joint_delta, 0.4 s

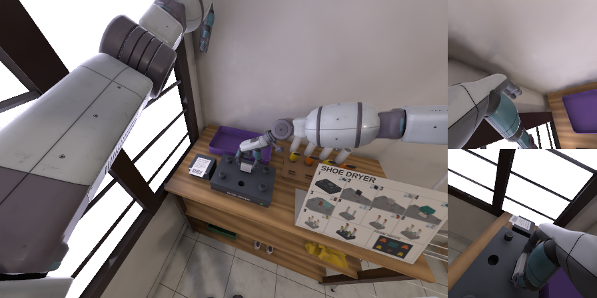R joints 103 53 -117 108 107 -32 -24, 581 -139 131, -14 6 -99, 41 91 -1, 30, tips 21 23 153, 22 91 155, 9 55 79. L joints 106 -5 -36 28 22 -101 13, 924 46 550, -26 23 -94, -96 -4 26, 119, tips 21 14 152, 30 -130 154, 6 -130 154. Torso joints 551. Base. Camera 132 -4 712, 69 -3 -72, -5 -100 0

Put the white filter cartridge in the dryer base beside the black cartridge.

R495493486494496517496485t501518497i502482496m500500500 L500500500501500500500500t500500500 B500500500
